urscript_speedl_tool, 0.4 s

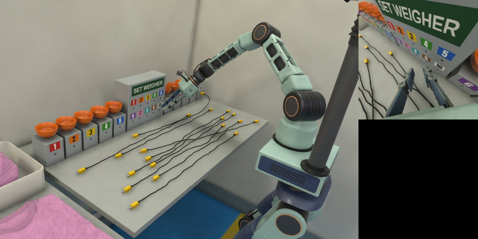R -2 600 1419, -66 73 -15, -28 -6 96, 28. Camera 1518, 5 42 90, 99 -11 0

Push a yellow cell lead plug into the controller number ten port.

speedl(in_tool([0.129, -0.146, 0.137, 0.42, 0.07, -0.29]), a=5)
rq_move(203)
